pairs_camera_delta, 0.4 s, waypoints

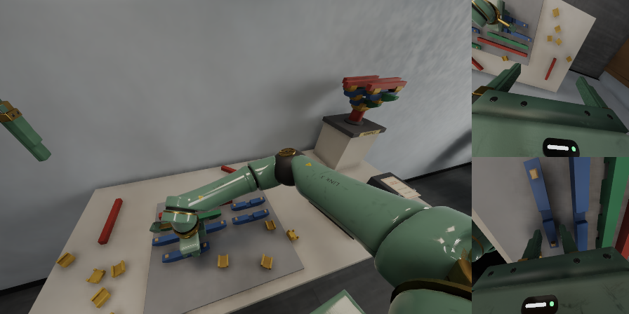R -133 293 515, 1 78 62, -28 -59 75, 36. L -389 7 250, 0 79 61, -92 24 -31, 110. Base. Head -23 38. Camera 599, 0 -79 -62

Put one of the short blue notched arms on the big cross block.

R: position x=+1 y=+12 z=+9 rotation rx=+0.1 ry=-0.1 rz=+0.0 | L: position x=+0 y=+0 z=+0 | base forward=+0 left=+0 turn_left=+0.0
